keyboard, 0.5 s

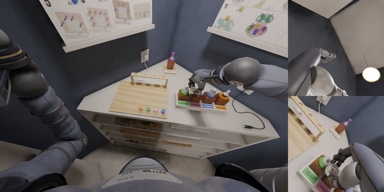R 246 358 332, 5 100 6, -12 -6 99, 25, tips 15 26 125, 25 65 126, 7 66 125, -10 42 56, -22 41 51. L -232 -41 208, 62 -70 35, 67 71 23, 96, tips 15 12 123, 21 -106 124, 4 -106 125, -13 -107 122, -28 -104 102. Camera 1394, 0 78 62, 100 0 0

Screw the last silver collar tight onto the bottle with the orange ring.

R> d122 r8 w3 i1 l1 x15
